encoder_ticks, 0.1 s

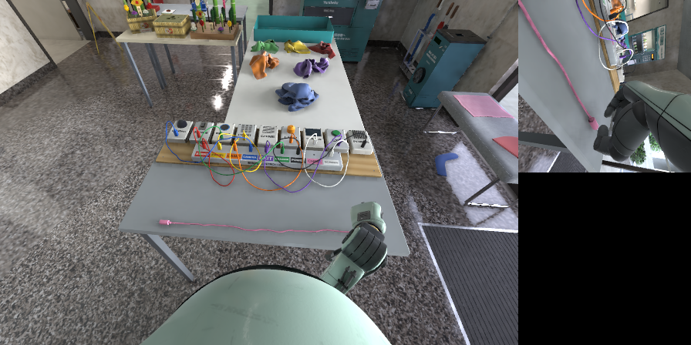R joints 42 -3 137 6 -80 -55, 439 -311 34, 9 -61 -79, 100 6 6, 9, tips 23 36 129, 23 77 130, 8 52 89, -14 48 80. Torso joints 503. Base. Camera 106 7 678, 63 7 -77, 11 -99 0
2521,2016,3605,2117,1132,1422,9,23,36,129,23,77,130,8,52,89,-14,48,80,503,0,0,2048

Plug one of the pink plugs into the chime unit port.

2485,1966,3594,2049,1254,1399,9,23,36,129,23,77,131,8,52,89,-14,48,79,503,0,0,2048
